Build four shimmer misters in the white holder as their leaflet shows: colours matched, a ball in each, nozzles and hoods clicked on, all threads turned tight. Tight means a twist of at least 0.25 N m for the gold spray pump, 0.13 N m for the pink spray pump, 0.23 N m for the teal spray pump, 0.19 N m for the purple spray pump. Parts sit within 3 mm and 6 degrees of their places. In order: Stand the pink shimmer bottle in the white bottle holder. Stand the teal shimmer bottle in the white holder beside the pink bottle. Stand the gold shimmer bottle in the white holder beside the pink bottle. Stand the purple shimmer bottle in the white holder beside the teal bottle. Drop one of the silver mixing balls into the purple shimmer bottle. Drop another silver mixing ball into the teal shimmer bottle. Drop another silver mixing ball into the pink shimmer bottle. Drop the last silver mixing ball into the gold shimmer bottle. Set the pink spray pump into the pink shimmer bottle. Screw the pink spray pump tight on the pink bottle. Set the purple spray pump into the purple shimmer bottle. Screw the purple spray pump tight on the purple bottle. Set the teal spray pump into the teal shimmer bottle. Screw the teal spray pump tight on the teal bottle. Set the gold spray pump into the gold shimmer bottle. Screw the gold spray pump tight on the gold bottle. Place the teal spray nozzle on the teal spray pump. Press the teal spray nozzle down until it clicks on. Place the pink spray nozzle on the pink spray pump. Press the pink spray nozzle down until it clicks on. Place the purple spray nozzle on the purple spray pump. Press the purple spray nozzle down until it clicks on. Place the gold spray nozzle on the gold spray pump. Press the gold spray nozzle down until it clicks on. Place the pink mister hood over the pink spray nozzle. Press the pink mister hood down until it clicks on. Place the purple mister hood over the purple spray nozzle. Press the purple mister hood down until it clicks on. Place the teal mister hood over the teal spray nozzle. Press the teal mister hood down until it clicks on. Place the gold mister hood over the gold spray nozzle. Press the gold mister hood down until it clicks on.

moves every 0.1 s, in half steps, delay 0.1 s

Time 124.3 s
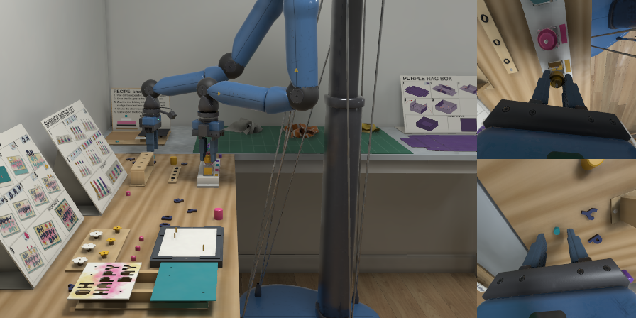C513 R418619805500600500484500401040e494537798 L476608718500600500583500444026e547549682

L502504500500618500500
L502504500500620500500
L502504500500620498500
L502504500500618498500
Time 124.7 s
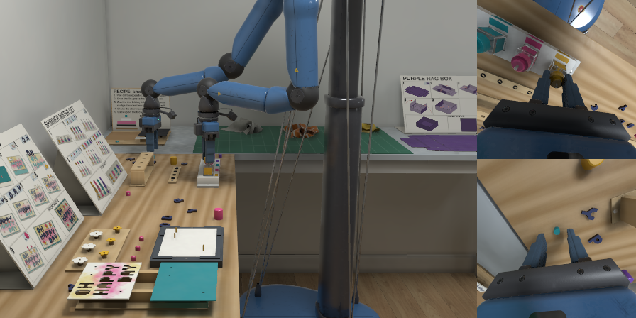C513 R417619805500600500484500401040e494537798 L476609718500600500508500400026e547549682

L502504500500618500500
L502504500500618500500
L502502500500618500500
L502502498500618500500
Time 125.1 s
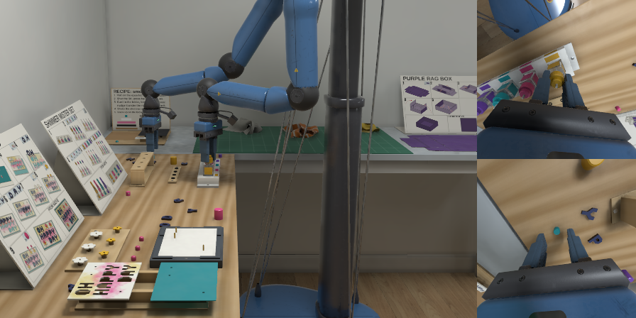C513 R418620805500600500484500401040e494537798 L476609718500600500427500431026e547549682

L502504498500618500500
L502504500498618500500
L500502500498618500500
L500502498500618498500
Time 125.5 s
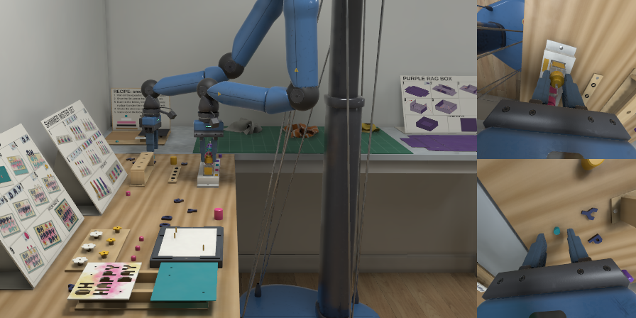C513 R418619805500600500484500401040e494537798 L476609718500600500401500514026e547549682

L500504498500618500500
L502504500500616500500
L502502500500618500500
L500502500500618500500
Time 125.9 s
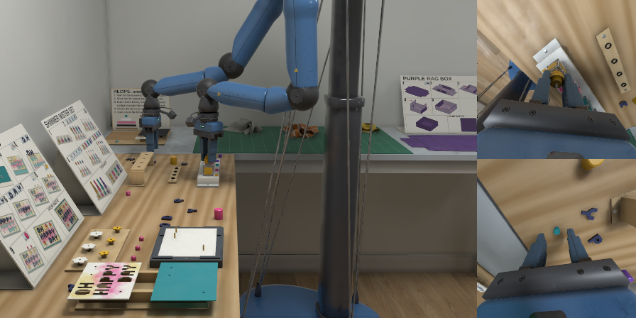C513 R418619805500600500484500401040e494537798 L476609718500600500450500586026e547549682

L500502500500616500500
L500502500500608500500
L500502500500568500500
hold
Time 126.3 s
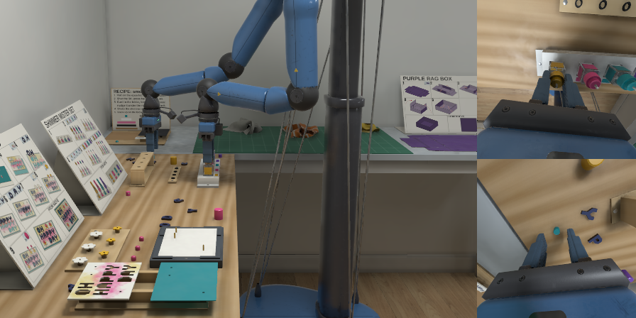C513 R418619805500600500484500401040e494537798 L476609718500600500521500598026e547549682

hold
hold
L500502500500500500510
L500502500500500500508
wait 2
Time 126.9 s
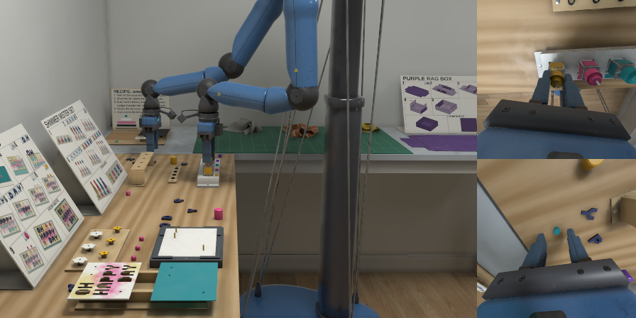C513 R418619805500600500484500401040e494537798 L476609718500600500523500597026e547549682

hold
hold
L500500500500472500500
L500500500500424500500
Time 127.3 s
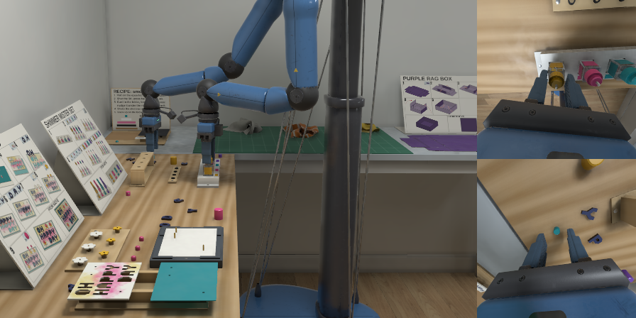C513 R417620805500600500484500401040e494537798 L476609718500600500514500599034e547549682

L500498500500394500500
L500498500500386500500
L500500500500382500500
L500500500500382500500
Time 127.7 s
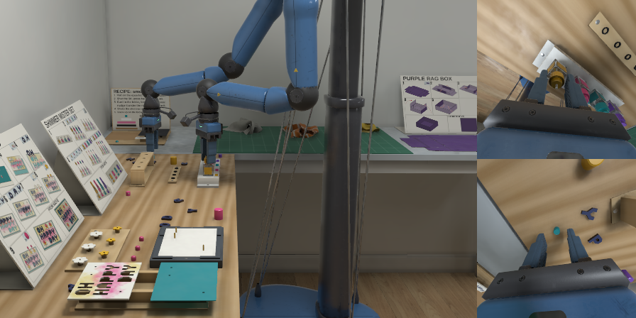C513 R417619805500600500484500401040e494537798 L476609718500600500435500576034e547549682

L500500500500382500500
L502500500500384500500
L502500500500384500500
L500498500500384500500
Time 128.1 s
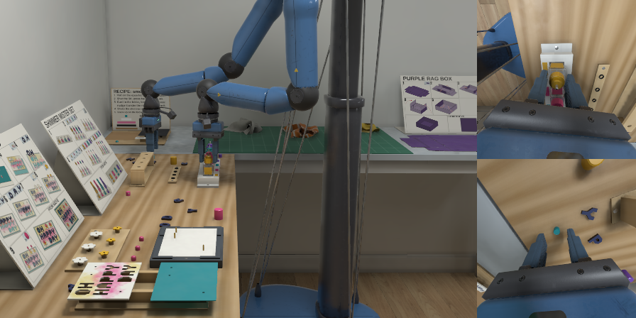C513 R417619805500600500484500401040e494537798 L476609718500600500400500496034e547549682

L500498500500384500500
L500500500500382500500
L500500500500382500500
L500500500500384500500
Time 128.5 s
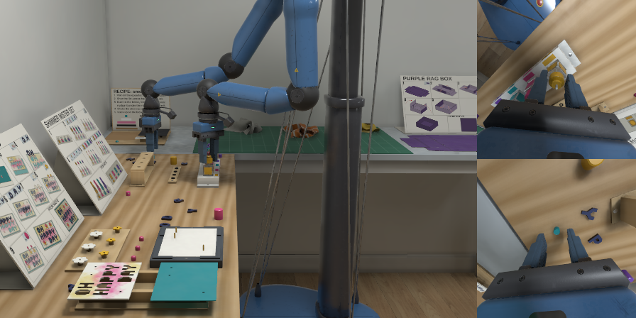C513 R417620805500600500484500401040e494537798 L476609718500600500441500419034e547549682

L500500500500384500500
L500500500500384500500
L500500500500384500500
L500500500500382500500
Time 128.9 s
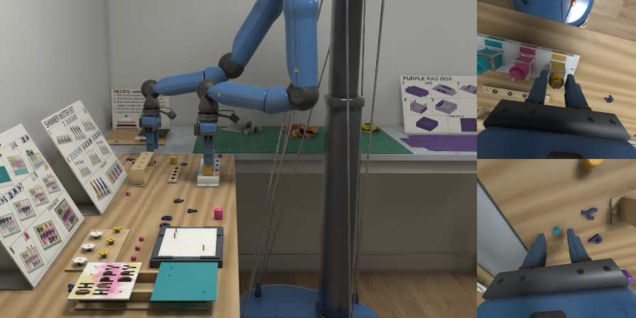C513 R417619805500600500484500401040e494537798 L476609718500600500525500403034e547549682

L500498500500382500500
L502498500502384500500
L500500500502384500500
L500500500500382500500
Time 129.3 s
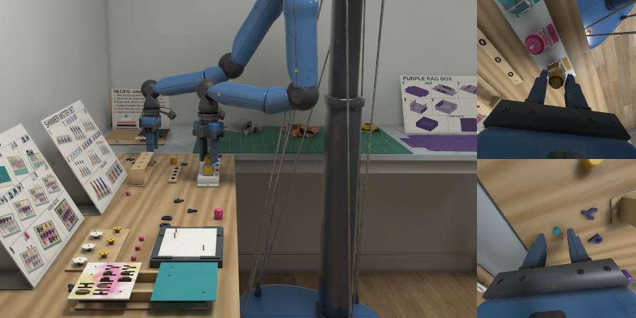C513 R417620805500600500484500401040e494537798 L476609718500600500591500460034e547549682

L500500500500382500500
L500500500500384500500
L502500500500384500500
L500498500500384500500
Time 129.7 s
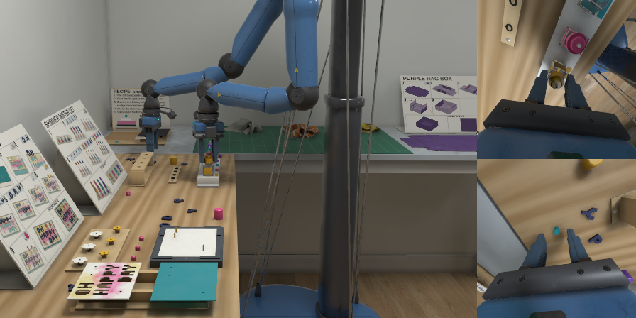C513 R417620805500600500484500401040e494537798 L476609718500600500589500546034e547549682

L500498500500410500500
L500500500500456500500
hold
hold
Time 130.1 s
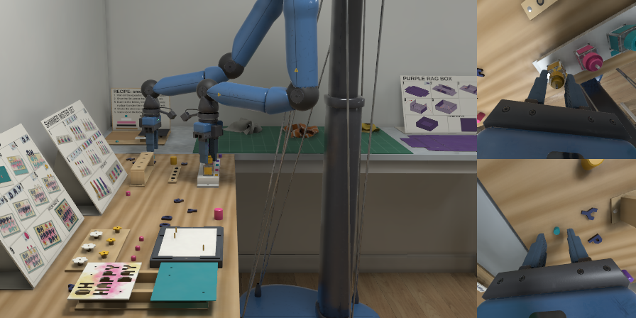C513 R417620805500600500484500401040e494537798 L476609718500600500562500578034e547549682

hold
L500500500500500500486
hold
hold
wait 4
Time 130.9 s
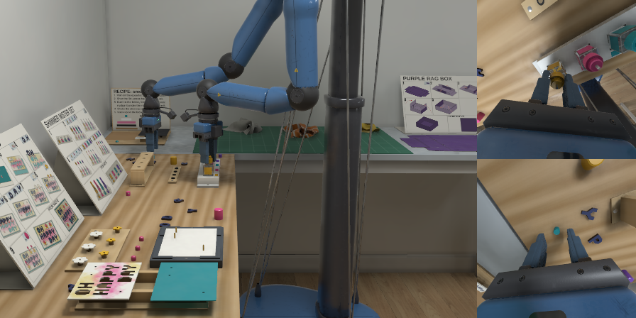C513 R417620805500600500484500401040e494537798 L476609718500600500562500578026e547549682

hold
L502498500500528500500
L502498502500576500493
L500500500500606500504
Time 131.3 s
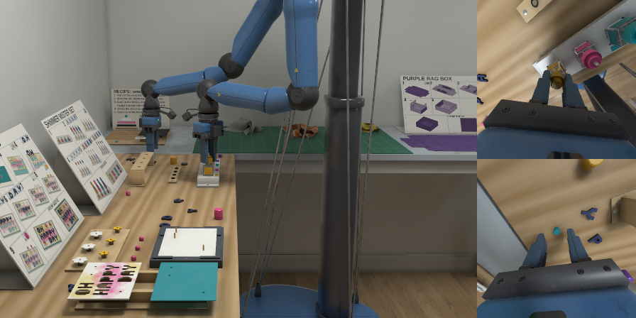C513 R417620805500600500484500401040e494537798 L476609718500600500581500559026e547549682

L500500500500614500500
L500500500500616500500
L502500500500618500500
L502500500500618500500
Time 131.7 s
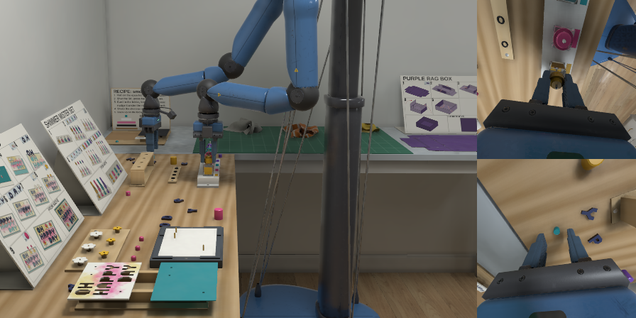C513 R417620805500600500484500401040e494537798 L476609718500600500599500485026e547549682

L502500500500616498500
L502500500500616498500
L502500500500618500500
L502500500500618500500
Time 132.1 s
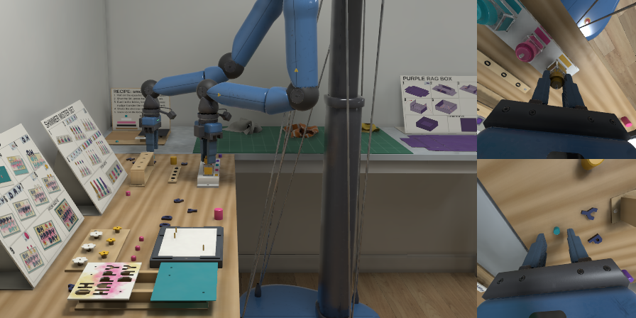C513 R417620805500600500484500401040e494537798 L476610718499600500540501408026e548549682

L502500500500618498500
L502500500500616498500
L502500500500616500500
L500500500500618500500
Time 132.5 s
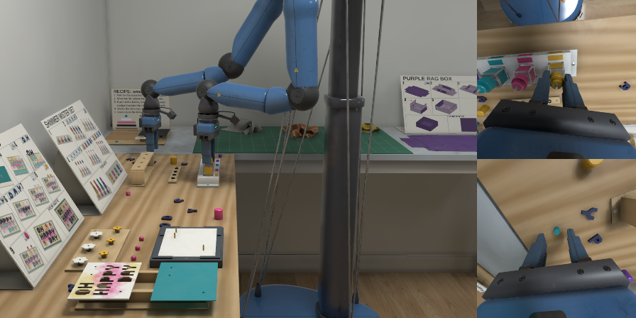C513 R417620805500600500484500401040e494537798 L476610718500600501454500411026e548549682

L500500500498618500500
L502500500498616500500
L502498500500616500500
L500500500500618500500
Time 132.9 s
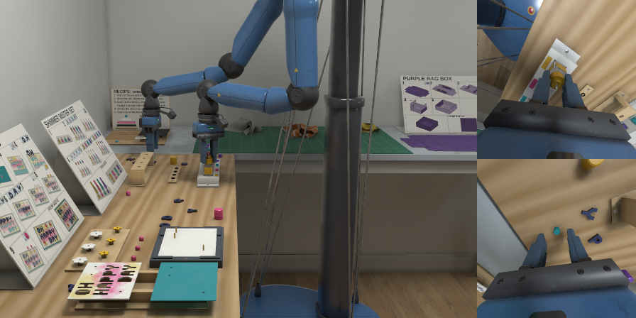C513 R417620805500600500484500401040e494537798 L476610718500600500402500481026e547549682

L500500500500618500500
L502500500500618500500
L500498500500616500500
L500498500498616500500
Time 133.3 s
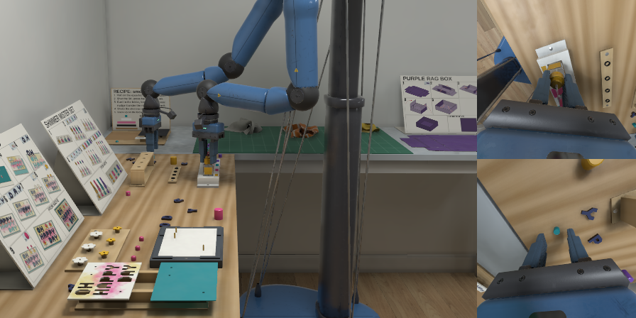C513 R417620805500600500484500401040e494537798 L476610718500600500424500565026e547549682

L500500500500618500500
L500500500500618500500
L500500500500616500500
L500500500500590500500
